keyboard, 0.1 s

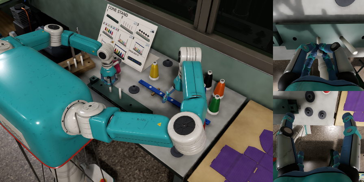R 173 775 691, -1 100 -1, 8 -1 -100, 126, tips 0 -73 123, 72 0 123, 0 72 123, -72 0 123. L -159 1025 1039, 2 100 -4, 100 -1 5, 4, tips 0 9 121, 6 0 121, 0 -9 121, -13 0 122. Base. Camera 1116, -1 72 69, 100 1 0

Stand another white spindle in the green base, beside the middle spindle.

L> thumb 0 3 1 index 5 0 2 middle 0 -5 2 ring -5 0 2
